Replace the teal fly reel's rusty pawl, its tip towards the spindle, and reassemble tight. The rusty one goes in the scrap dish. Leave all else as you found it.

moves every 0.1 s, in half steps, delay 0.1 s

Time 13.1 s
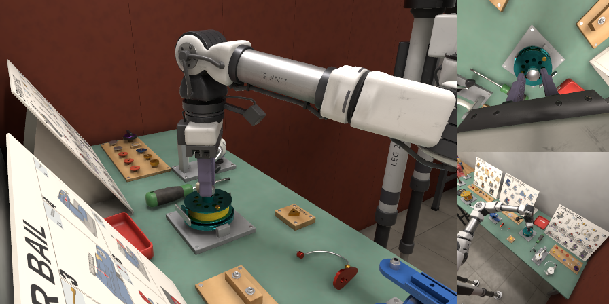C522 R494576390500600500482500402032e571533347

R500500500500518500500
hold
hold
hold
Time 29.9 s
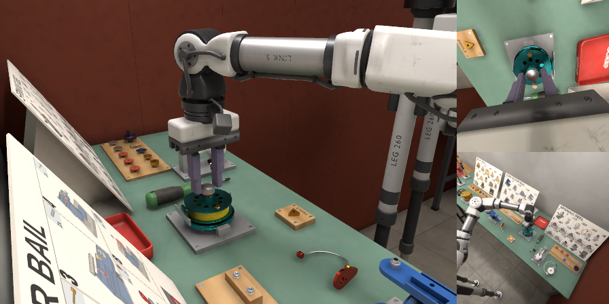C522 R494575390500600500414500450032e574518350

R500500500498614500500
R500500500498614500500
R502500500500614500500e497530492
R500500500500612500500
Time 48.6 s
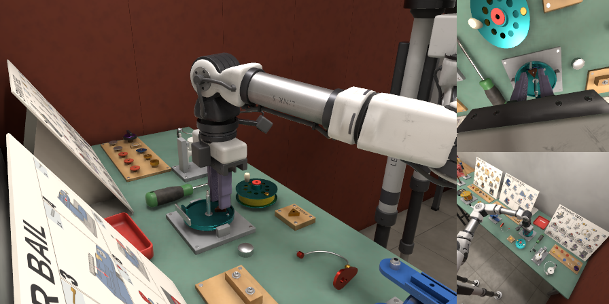C522 R499585393501600500552500415022e574537344

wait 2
R502504500
R504508500
R502510500
R500510500
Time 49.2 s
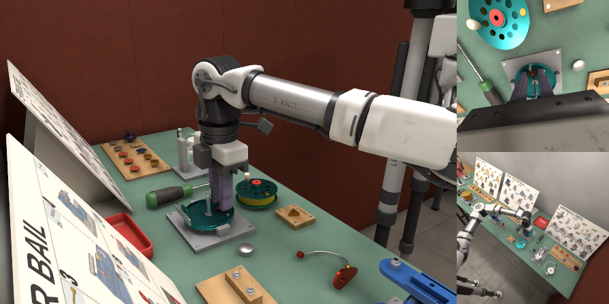C522 R500586393500600500552500415022e574538344

R500510502
R500508500
R500506500
R500500500
hold
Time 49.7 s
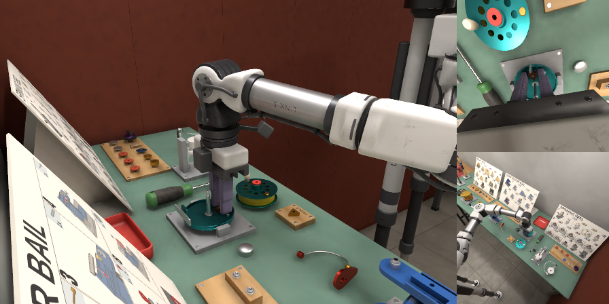C522 R500587393500600500552500415022e574538344

hold
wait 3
R500500500500500500488
hold
hold
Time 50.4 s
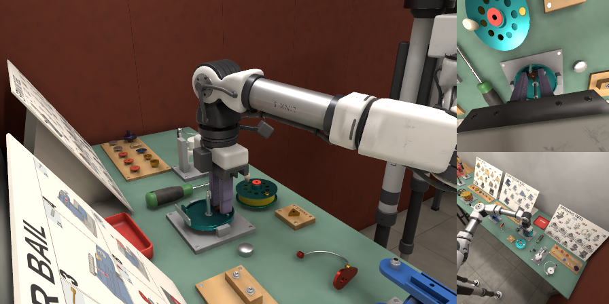C522 R500587393500600500552500415022e574539344

hold
R500496500
R500490500
R500474500
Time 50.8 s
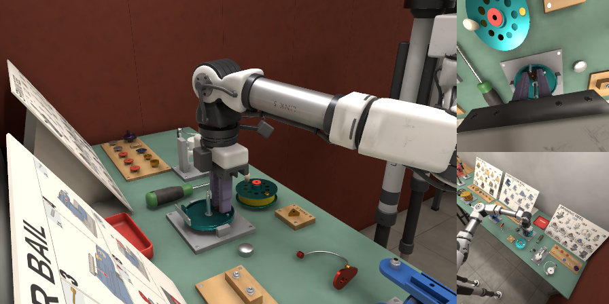C522 R500587393500600500552500415017e574538344

R500456500
R492438495
R479426488
R456438478
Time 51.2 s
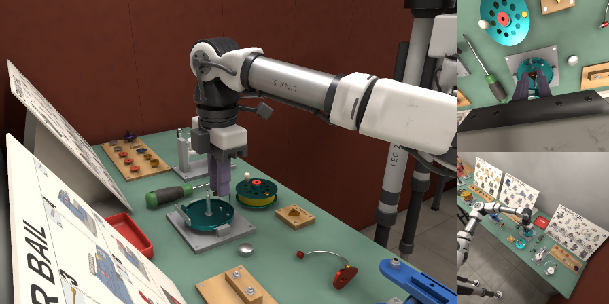C522 R498577393500600500552500415017e574534345

R429468466
R411494456
R406502454
R408502454
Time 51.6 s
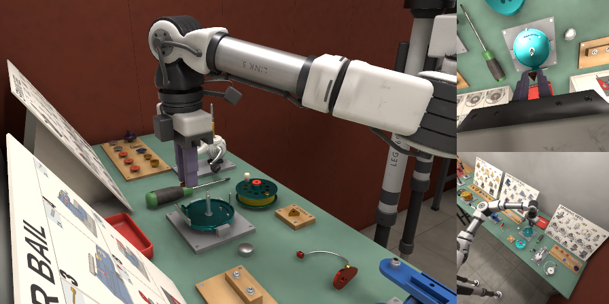C522 R483570385501600501552500415017e566530351

R408502454
R411514456
R419532461
R438548469
